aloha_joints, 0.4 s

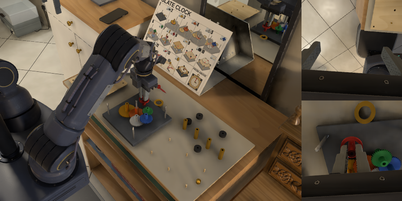R joints -13 42 5 94 -29 54 36, 487 -89 76, 0 0 -100, 1 -100 0, 13. L joints 7 -1 4 88 -20 93 -4, 364 341 338, 0 0 -100, 0 -100 0, 110. Torso joints 480. Base. Camera -46 -748 914, 46 53 -71, 76 -65 1
[0.123, -0.026, 0.067, 1.530, -0.348, 1.615, -0.076, 1.00, -0.231, 0.738, 0.091, 1.637, -0.503, 0.937, 0.626, 0.12, 0.480, 0.000, 0.000, 0.000]

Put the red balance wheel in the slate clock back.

[0.123, -0.026, 0.067, 1.530, -0.348, 1.615, -0.076, 1.00, -0.229, 0.749, 0.087, 1.639, -0.507, 0.924, 0.628, 0.26, 0.480, 0.000, 0.000, 0.000]
